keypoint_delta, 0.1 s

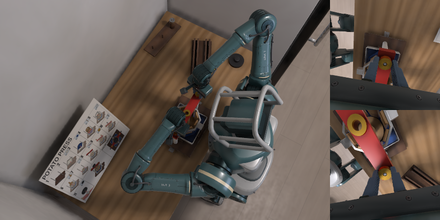R 116 1388 578, 0 100 0, -69 0 72, 27. L 9 1387 397, 0 100 0, -85 0 53, 29. Base. Camera 1607, -3 94 34, 100 3 0

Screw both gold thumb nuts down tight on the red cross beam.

R500502498493499505505500491 L500501500507500496493500504 B500500500
